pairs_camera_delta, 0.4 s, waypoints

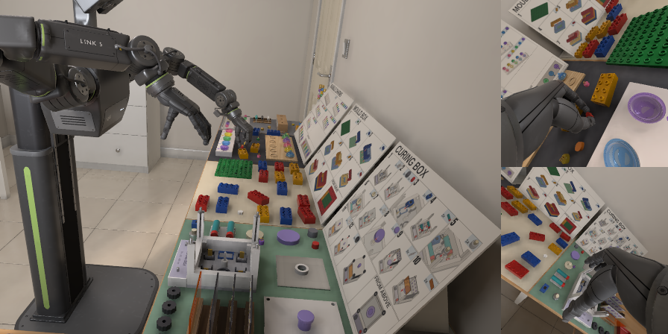R -151 -69 885, -8 93 37, 100 8 1, 81, tips 13 -10 103, 18 89 104, 3 90 105, -11 90 102, -24 88 86. L -32 -89 1564, -7 93 36, -89 -22 40, 3, tips 13 -28 105, 13 -50 106, 6 -36 60, -8 -34 54, -17 -33 48. Base. Camera 515, 8 -93 -36

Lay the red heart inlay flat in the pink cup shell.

R: position x=+0 y=+0 z=+0 rotation rx=+0.1 ry=+0.0 rz=+0.0 | L: position x=-12 y=-79 z=+23 rotation rx=-0.6 ry=+9.5 rz=+3.8 grip=-3 thumb thumb_x=+0 thumb_y=-3 thumb_z=-1 index index_x=+1 index_y=+4 index_z=+0 middle middle_x=+0 middle_y=+0 middle_z=+0 ring ring_x=+0 ring_y=+0 ring_z=+0 little little_x=+0 little_y=+0 little_z=+0 | base forward=+0 left=+0 turn_left=+0.0
